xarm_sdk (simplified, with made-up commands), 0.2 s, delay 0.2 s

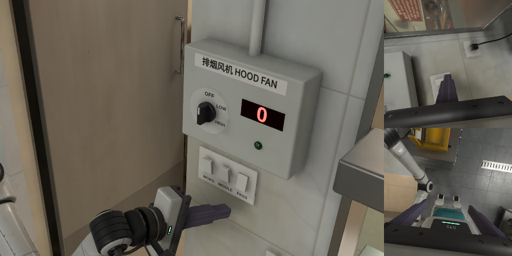R 303 39 1338, 0 0 -100, 0 -100 0, 128. L 553 500 1234, 25 93 -26, -7 -25 -97, 0. Camera 953 -106 1833, -55 68 -49, 77 64 3
right.set_servo_cartesian([302.6, 38.8, 1338.0, -180.0, 0.0, 0.0])
right.set_gripper_position(850)
left.set_servo_cartesian([552.6, 500.3, 1234.1, -105.0, 0.2, -14.8])
left.set_gripper_position(0)

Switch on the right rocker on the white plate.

right.set_servo_cartesian([302.4, 39.1, 1338.0, -180.0, 0.0, -0.1])
left.set_servo_cartesian([541.3, 541.7, 1230.0, -105.0, 0.2, -14.3])
left.set_gripper_position(2)
